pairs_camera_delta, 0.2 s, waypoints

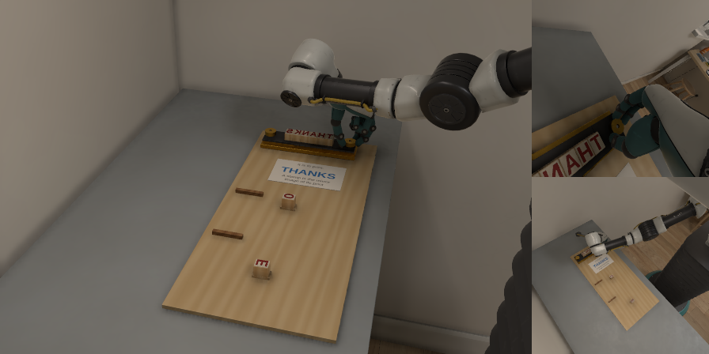R 183 -82 1282, -1 85 53, 96 -15 26, 20, tips 14 30 124, 24 65 125, 6 64 125, -10 43 56, -22 41 51. Base. Camera 654, 1 -85 -53

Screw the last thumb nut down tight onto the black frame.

position x=+0 y=-1 z=+2 rotation rx=+0.3 ry=-12.1 rz=-7.1 grip=+5 thumb thumb_x=+0 thumb_y=-3 thumb_z=+0 index index_x=+0 index_y=+2 index_z=+0 middle middle_x=+0 middle_y=+2 middle_z=+0 ring ring_x=+0 ring_y=+0 ring_z=+0 little little_x=+0 little_y=+0 little_z=+0 | base forward=+0 left=+0 turn_left=+0.0
